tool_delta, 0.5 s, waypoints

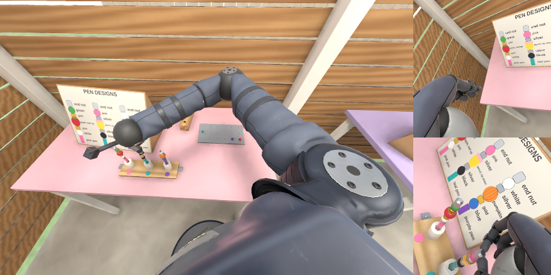R -269 464 303, 0 100 0, -58 0 81, 1, tips 16 35 106, 19 57 108, 6 45 63, -10 43 56, -22 42 51. L -514 179 53, 0 100 0, 56 0 -83, 96, tips 15 12 123, 21 -106 124, 4 -106 125, -13 -107 122, -28 -104 102. Base. Head -34 52. Camera 621, 0 79 62, 100 0 0

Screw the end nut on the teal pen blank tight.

R501499500501499525499t509524482i505479484m500500501r500500500l501500500 L499500500 B500500500
